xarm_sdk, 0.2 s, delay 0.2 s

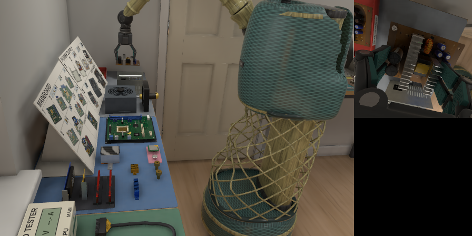R 769 -446 128, 0 0 -100, -100 -6 0, 88. Base. Camera 664 1335 638, -12 -88 -45, -99 9 7
arm.set_servo_cartesian([769.1, -445.5, 127.7, -180.0, 0.2, -86.5])
arm.set_gripper_position(669)
base.move(0.0, 0.0, 0.0)

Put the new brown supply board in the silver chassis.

arm.set_servo_cartesian([758.1, -349.3, 137.4, -180.5, 0.0, -86.0])
arm.set_gripper_position(609)
base.move(-0.1, 0.0, 0.0)
